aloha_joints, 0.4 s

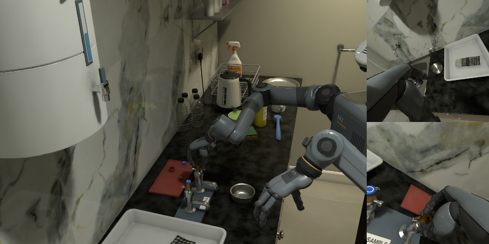R joints 58 64 -62 110 44 -91 99, 623 -249 1012, 0 0 -100, 75 -66 0, 21, tips 17 29 123, 25 65 125, 6 66 125, -14 43 56. L joints 31 74 1 127 71 -96 43, 524 308 1207, 0 0 -100, -100 0 0, 96, tips 17 13 122, 29 -106 123, 6 -107 125, -18 -107 121. Torso joints 691. Base. Camera 890 1053 1895, -14 -88 -46, -98 19 -5
[0.537, 1.299, 0.015, 2.208, 1.237, -1.673, 0.750, 1.00, 0.017, 0.013, 0.122, 0.029, -0.106, 0.123, 0.006, -0.107, 0.125, -0.018, -0.107, 0.121, 1.007, 1.121, -1.084, 1.920, 0.764, -1.588, 1.721, 0.21, 0.017, 0.029, 0.123, 0.025, 0.065, 0.125, 0.006, 0.066, 0.125, -0.014, 0.043, 0.056, 0.691, 0.000, 0.000, 0.000]

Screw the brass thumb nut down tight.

[0.537, 1.298, 0.014, 2.207, 1.236, -1.672, 0.749, 1.00, 0.017, 0.013, 0.122, 0.029, -0.106, 0.123, 0.006, -0.107, 0.125, -0.018, -0.107, 0.121, 0.924, 1.356, -1.037, 1.986, 0.988, -0.966, 0.890, 0.36, 0.017, 0.022, 0.124, 0.026, 0.072, 0.125, 0.006, 0.072, 0.124, -0.013, 0.041, 0.064, 0.691, 0.000, 0.000, 0.000]
